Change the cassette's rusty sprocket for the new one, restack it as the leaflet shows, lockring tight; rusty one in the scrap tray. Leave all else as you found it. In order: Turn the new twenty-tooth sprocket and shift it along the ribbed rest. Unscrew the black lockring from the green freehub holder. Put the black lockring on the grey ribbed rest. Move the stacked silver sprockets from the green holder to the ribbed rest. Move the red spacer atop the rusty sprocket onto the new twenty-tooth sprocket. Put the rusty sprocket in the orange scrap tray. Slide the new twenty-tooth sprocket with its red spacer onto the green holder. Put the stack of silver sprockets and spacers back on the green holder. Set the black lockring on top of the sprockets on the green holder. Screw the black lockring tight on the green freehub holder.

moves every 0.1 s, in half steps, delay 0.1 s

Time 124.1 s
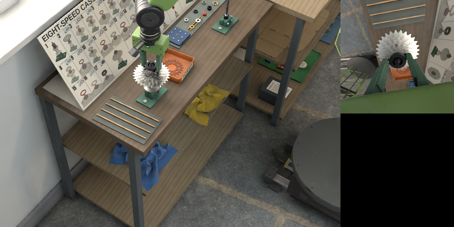C551 R485821562501600500404501527045e557667567

R502500499498420501500
R500500500500420500500
R500500500500422500500
R500500500500422500500
R500500500500420500500
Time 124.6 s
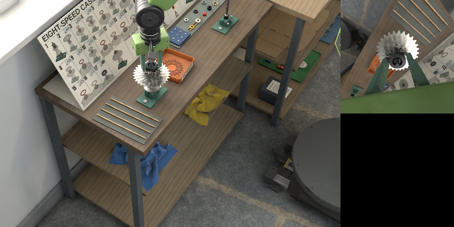C551 R486821562501600500412500453045e557667567

R500500500500420500500
R500500500498420501500
R500500500498420501500
R500500500501436502500
R500500500501468502500
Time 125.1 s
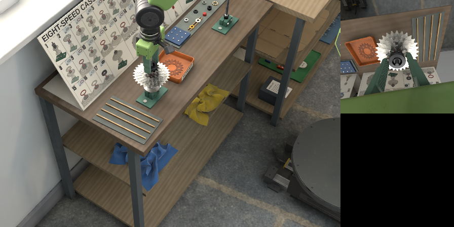C551 R486821562501600499461500408045e557667568

hold
hold
R500500500500500500484
hold
hold
